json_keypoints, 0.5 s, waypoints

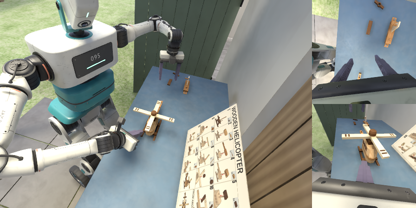R 398 6 38, 2 81 -58, 100 -2 0, 0. L 317 374 136, 1 0 -100, 78 63 1, 86. Base. Camera 691 -408 733, -35 63 -69, 82 57 11
{"right": {"points": [395.2, -91.7, 108.1, 387.6, 5.8, 37.9, 407.6, 5.3, 37.9]}, "left": {"points": [314.9, 373.3, 256.0, 357.7, 407.1, 136.8, 275.6, 340.3, 135.4]}, "base": [0.0, 0.0, 0.000]}

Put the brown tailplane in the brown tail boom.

{"right": {"points": [395.1, -91.7, 108.1, 387.5, 5.9, 37.9, 407.7, 5.4, 37.9]}, "left": {"points": [295.5, 434.0, 236.2, 311.8, 489.1, 116.4, 281.1, 379.5, 115.9]}, "base": [-0.4, 0.0, 0.000]}
